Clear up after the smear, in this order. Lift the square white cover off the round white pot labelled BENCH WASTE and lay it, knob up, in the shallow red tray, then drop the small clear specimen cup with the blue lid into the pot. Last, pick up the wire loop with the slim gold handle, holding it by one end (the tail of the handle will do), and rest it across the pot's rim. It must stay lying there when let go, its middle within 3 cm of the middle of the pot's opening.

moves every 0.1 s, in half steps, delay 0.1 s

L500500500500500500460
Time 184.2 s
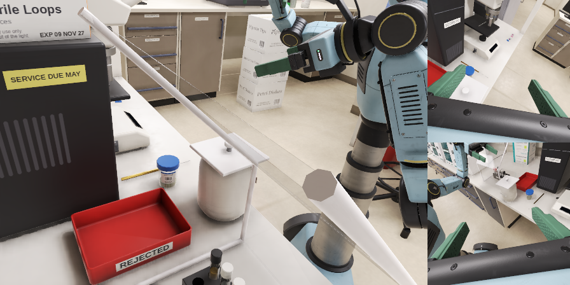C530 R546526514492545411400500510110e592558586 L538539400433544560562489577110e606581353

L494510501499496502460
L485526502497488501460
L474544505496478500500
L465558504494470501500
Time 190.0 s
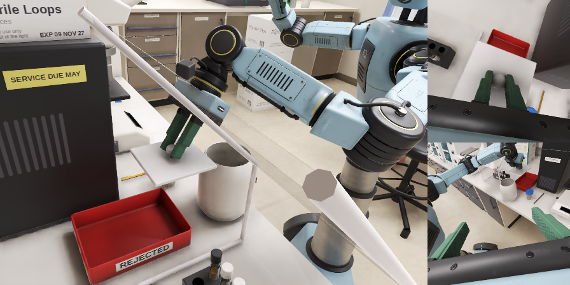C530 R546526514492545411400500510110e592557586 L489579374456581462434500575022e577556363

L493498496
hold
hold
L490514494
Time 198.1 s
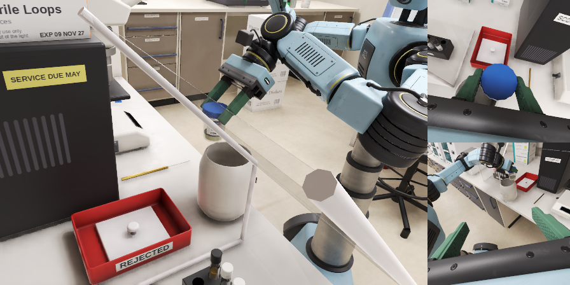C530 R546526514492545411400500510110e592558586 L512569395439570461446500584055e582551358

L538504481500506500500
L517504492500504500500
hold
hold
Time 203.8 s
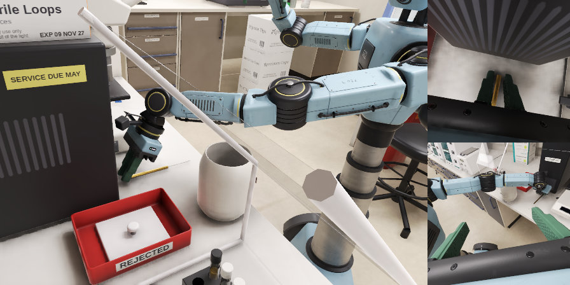C530 R546526514492545411400500510110e592558586 L456624412457586473447500585010e553566414

hold
hold
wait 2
L500478500
L504454498
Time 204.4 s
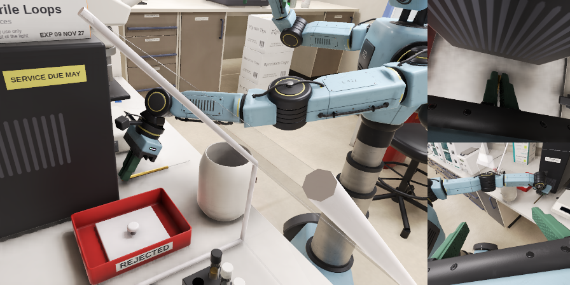C530 R546526514492545411400500510110e592558586 L456624412457586473447500585006e553566414

L514430490
L524416484
L530406481
L536404480
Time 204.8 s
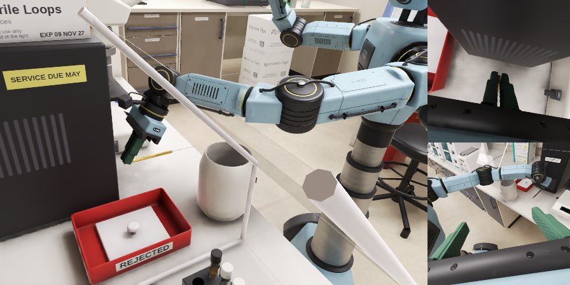C530 R546526514492545411400500510110e592558586 L460608410456586473447500585006e554562402

L541404476
L547410470501504498500
L557422465501510498500
L569436458501514498500
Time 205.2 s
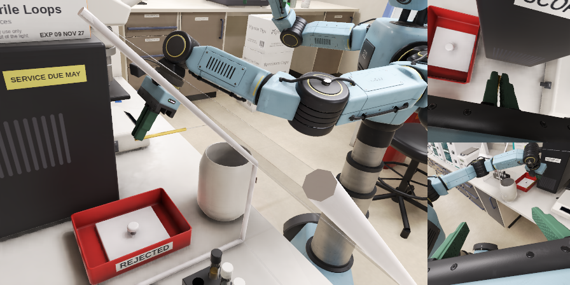C530 R546526514492545411400500510110e592558586 L470587404456586474449500586006e558555387

L579456453501518498500
L585474451501522498500
L585492451501524498500
L580500455501524498500
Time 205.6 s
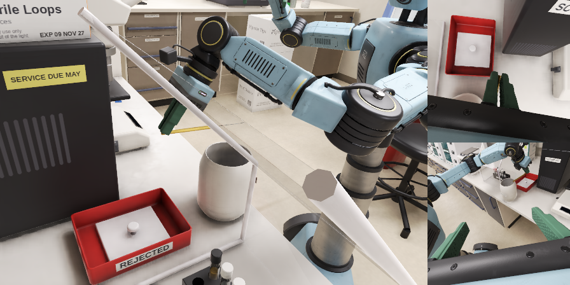C530 R546526514492545411400500510110e592558586 L487579394452586480462500592006e571553368

L563504464501520498500
L541504476501514498500
L521504489
hold
